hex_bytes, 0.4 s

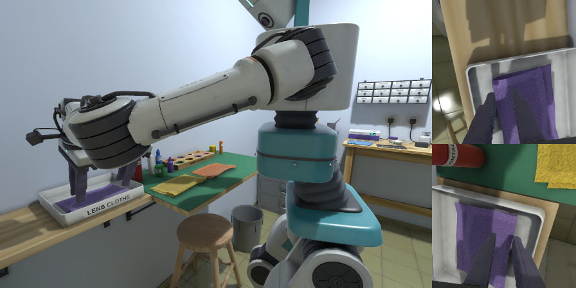R -326 269 672, -38 92 3, 75 33 -57, 26. L -410 269 561, -26 95 20, -75 -33 57, 26. Base. Camera 336, 0 21 98, 100 1 0

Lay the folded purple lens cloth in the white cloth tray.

80C79A81E81C7F97FED537FE85F81A7E6808802D50800800800
